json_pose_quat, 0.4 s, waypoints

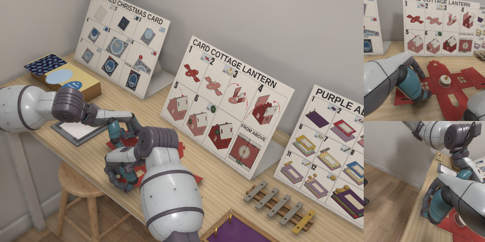R 649 16 4, -13 0 -99, -6 100 1, 0, tips 25 48 133, 28 64 135, 9 55 81. L 778 108 20, 8 -57 -82, -99 -15 0, 26, tips 23 -26 153, 22 -89 155, 9 -55 79. Base. Camera 150 -786 1006, 53 57 -63, 73 -68 0
{"right": {"position": [0.649, 0.016, 0.004], "rotation": [0.067, 0.029, -0.997, -0.004], "gripper": 0.000, "thumb": [0.025, 0.048, 0.133], "index": [0.028, 0.064, 0.135], "middle": [0.009, 0.055, 0.081]}, "left": {"position": [0.778, 0.108, 0.020], "rotation": [0.198, 0.722, -0.623, 0.228], "gripper": 0.026, "thumb": [0.023, -0.026, 0.153], "index": [0.022, -0.089, 0.155], "middle": [0.009, -0.055, 0.079]}, "base": [0.000, 0.000, 0.000]}

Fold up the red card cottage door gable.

{"right": {"position": [0.653, 0.017, 0.023], "gripper": 0.001, "thumb": [0.025, 0.051, 0.131], "index": [0.028, 0.062, 0.134], "middle": [0.009, 0.056, 0.081]}, "left": {"position": [0.777, 0.107, 0.018], "rotation": [0.200, 0.721, -0.624, 0.227], "gripper": 0.011, "thumb": [0.022, -0.035, 0.152], "index": [0.023, -0.079, 0.153], "middle": [0.009, -0.054, 0.080]}}
